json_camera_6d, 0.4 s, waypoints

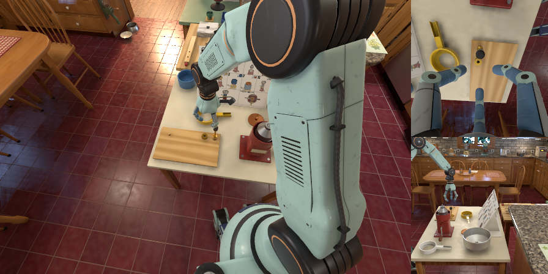R 17 -81 728, 6 48 87, -55 75 -38, 55, tips 0 -36 146, 31 18 146, -30 18 146. Base. Camera 795, 0 -47 -88
{"arm": {"position": [0.017, -0.081, 0.728], "rotation": [0.835, 0.455, -0.310, -0.547, 0.747, -0.377], "gripper": 0.055, "thumb": [0.000, -0.036, 0.146], "index": [0.031, 0.018, 0.146], "middle": [-0.030, 0.018, 0.146]}, "base": [0.000, 0.000, 0.000]}

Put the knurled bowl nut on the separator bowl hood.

{"arm": {"position": [-0.005, -0.023, 0.846], "rotation": [0.925, 0.287, -0.248, -0.370, 0.823, -0.430], "gripper": 0.056, "thumb": [0.000, -0.036, 0.146], "index": [0.030, 0.018, 0.146], "middle": [-0.031, 0.017, 0.146]}, "base": [0.000, 0.000, 0.000]}
